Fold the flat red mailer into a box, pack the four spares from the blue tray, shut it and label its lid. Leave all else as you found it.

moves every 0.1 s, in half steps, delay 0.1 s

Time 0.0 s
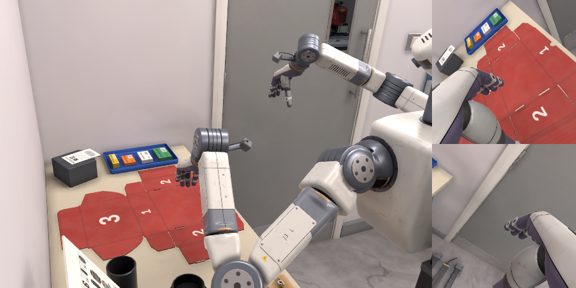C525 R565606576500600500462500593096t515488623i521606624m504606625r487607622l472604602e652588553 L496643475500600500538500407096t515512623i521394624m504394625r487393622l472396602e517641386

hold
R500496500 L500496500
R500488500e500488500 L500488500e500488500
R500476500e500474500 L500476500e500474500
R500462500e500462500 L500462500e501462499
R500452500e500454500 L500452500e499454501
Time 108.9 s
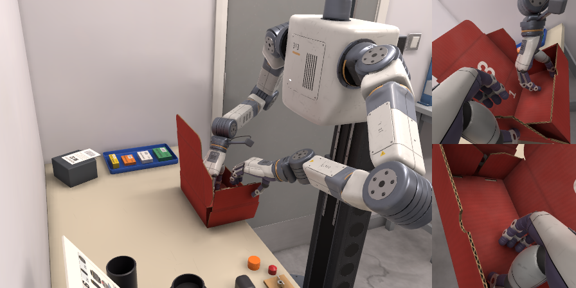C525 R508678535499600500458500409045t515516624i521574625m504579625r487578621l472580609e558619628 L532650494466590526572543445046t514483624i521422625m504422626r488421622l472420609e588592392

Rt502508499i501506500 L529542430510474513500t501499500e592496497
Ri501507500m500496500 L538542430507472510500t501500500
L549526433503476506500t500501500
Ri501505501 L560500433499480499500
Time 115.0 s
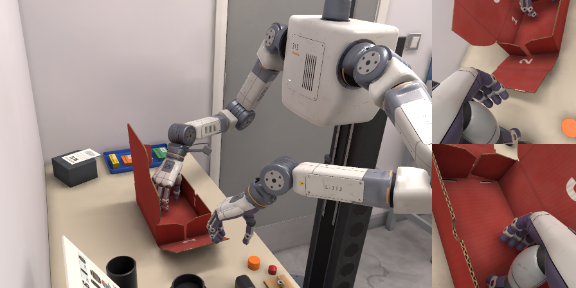C525 R473675512501600500457501410053t515513624i521581626m504581626r487581622l472583609e532630599 L518650437503600499592496462047t515484624i521422625m504422626r488421622l472420609e610586389

Le521558533
Le521562538
Le521568544
Le516572551
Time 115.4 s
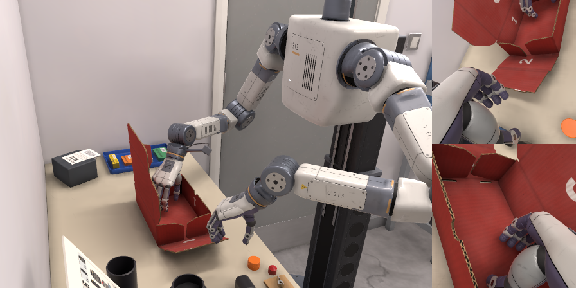C525 R473675512501600500457501410053t515513624i521581626m504581626r487581622l472583609e532630599 L518650437503600499592496462047t515484624i521422625m504422626r488421622l472420609e614597395

Le515574558
Le510576568
Le506576575
Le500576583
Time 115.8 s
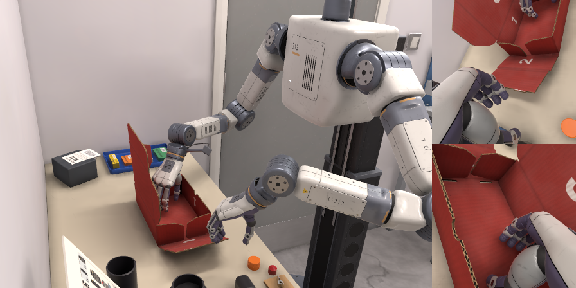C525 R473675512501600500457501410053t515513624i521581626m504581626r487581622l472583609e532630599 L518650437503600499592497462047t515484624i521422625m504422626r488421622l472420609e617614409

Le493574588
Le487570593
Le482562593
Le483540566
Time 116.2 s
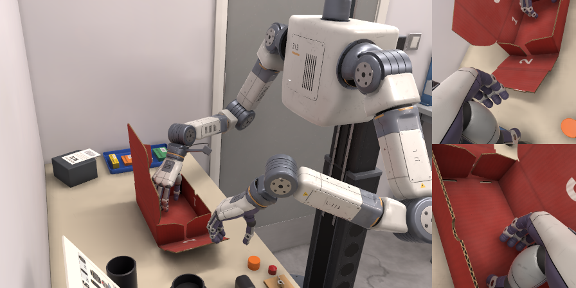C525 R473675512501600500457501410053t515513624i521581626m504581626r487581622l472583609e532630599 L518650437503600499592497462047t515484624i521422625m504422626r488421622l472420609e616625422

hold
hold
R501502499 L500504500501500504500t500499500m500502500r500502500l500502500
R501508501500498500500 L504526504508496520500t500495500i500504501m500506500r500505500l500506500
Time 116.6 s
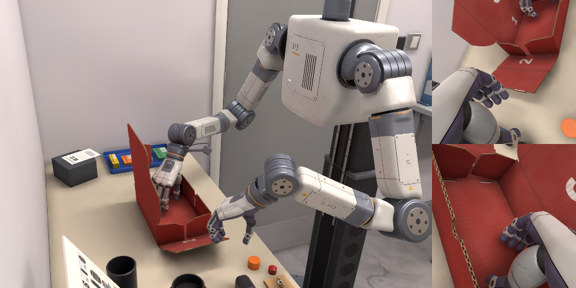C525 R473675512501600500457501410053t515513624i521581626m504581626r487581622l472583609e532630599 L518650438503600499592497462047t515484624i521422625m504422626r488421622l472420609e614630430

R503516503 L511550509514490537500r500505500
R504518504500498500500 L518568510518486550500t500496500i500505500r500504500
R504520504500498500500 L518570510516484554500t500493499i500504499m500502499
R504522504501496501500 L517572509516484554500t500501500i500502500m500501500e584488578
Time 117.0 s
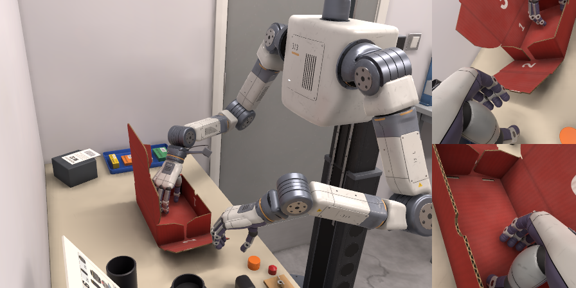C525 R473677512500600500458500409053t515513624i521581626m503581625r487581622l472583609e532630599 L519659439478597507592523468037t515479624i521427626m504428626r488427622l472425609e632630444

R506526506m501500500 L511568509516484548500t500501500m500499500e558488560
R506528506 L490546515511488531500m500499500e522500540
R506528506503498497500 L468514528
L461482532499506501500
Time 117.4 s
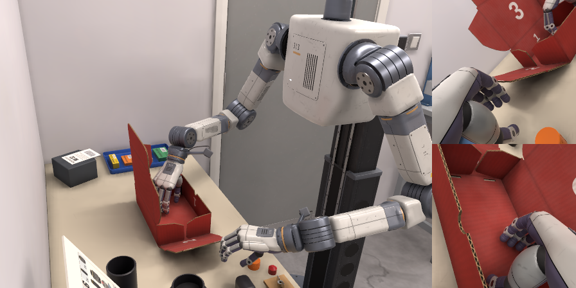C525 R473678512499600500459499409053t515513624i520581626m504581625r487581622l472583609e532630599 L521670442453587512585549479036t515479624i521429626m504428625r488427622l472426609e639628452

Rt499500500m500501500 L470466529497514497500
L477460525499518496500
Ri501499499 L477460525500520494500
L476464529499520493500i501499499
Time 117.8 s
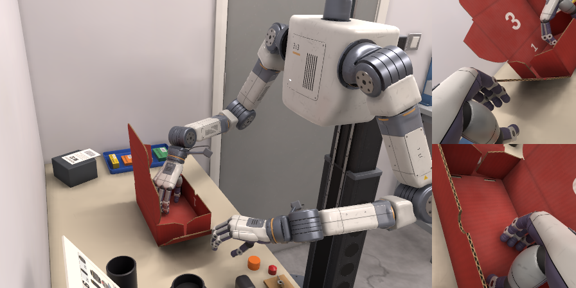C525 R473678512499600500459499409053t515513624i520581625m504581625r487581622l472583609e532630599 L514664448454588515583548472036t515479624i521429626m504428625r488427622l472426609e633631449

Ri502499500 L474466531497518494500
Rt499500501 L473468535499518496500
L473470535499518496500
L470472535499520496500e455508482
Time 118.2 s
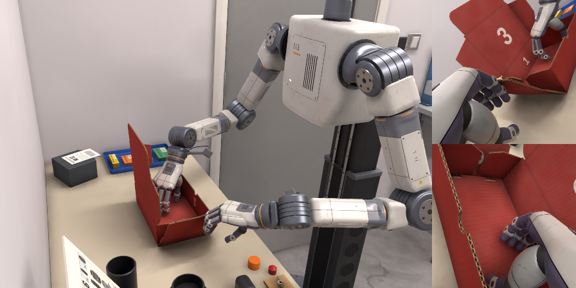C525 R473678512499600500459500409053t515513624i521581625m504581625r487581622l472583609e532630599 L511658454459589519581545462036t515479624i521428625m504428625r488427622l472426609e628632446

Rm500500501 L470476535499522496500i500499501e449508482
Ri500499501 L467478538497524497500
L467482538496524496500
R504528507 L465484539496528496500
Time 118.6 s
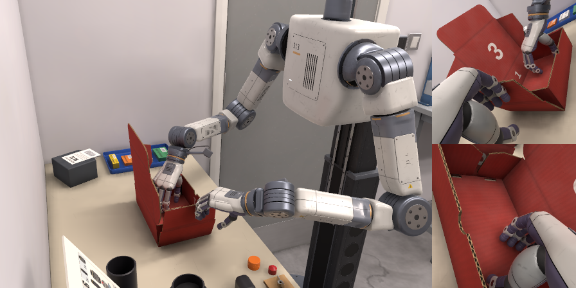C525 R473678512499600500459500409053t515513625i522581625m504581625r487581622l472583609e532629599 L505652462465591524575542449036t515479624i521428626m504428625r488427622l472426609e616633441

L464488538497530494500
L461494538497534494500
L458500538496536493500
L458508538494536494500i499499500
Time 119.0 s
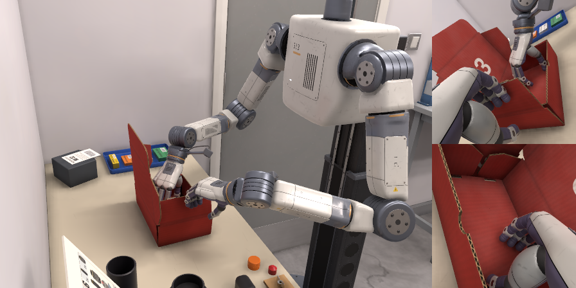C525 R473678512499600500459500409053t515513625i521581626m504581625r487581622l472583609e532629599 L499650469473592528564538433036t515479624i521428626m504428625r488427622l472426609e601633435

L461514535493534496500
Ri499500500 L466526533493530496500
Rm500501500 L470536529492526494500i500498500
L476546521490520493500
